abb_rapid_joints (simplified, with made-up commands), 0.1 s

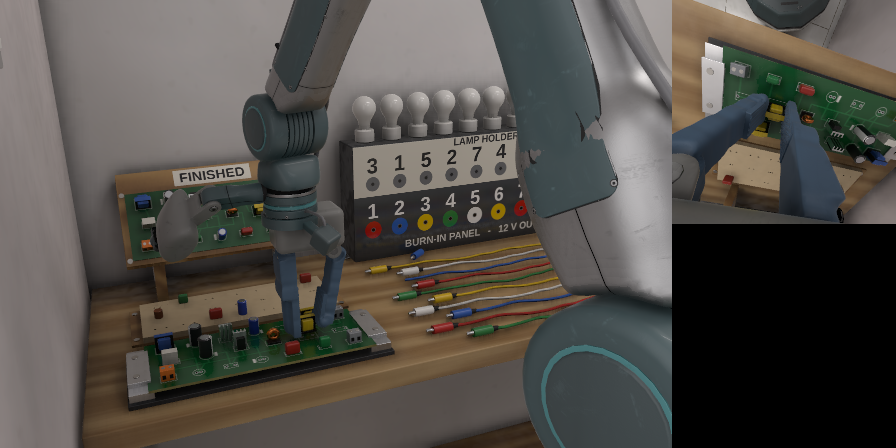R joints 5 21 120 0 40 15, 479 -39 38, -1 -1 -100, 33 94 -1, 21. Torso joints 41. Base. Camera -98 347 398, 75 -58 -32, -62 -78 -3
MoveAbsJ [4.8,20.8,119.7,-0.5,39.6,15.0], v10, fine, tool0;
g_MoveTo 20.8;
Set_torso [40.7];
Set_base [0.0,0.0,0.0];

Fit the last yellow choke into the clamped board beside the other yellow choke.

MoveAbsJ [4.8,21.1,119.9,-0.5,39.1,15.0], v20, fine, tool0;
g_MoveTo 11.1;
Set_base [-0.2,0.0,0.0];
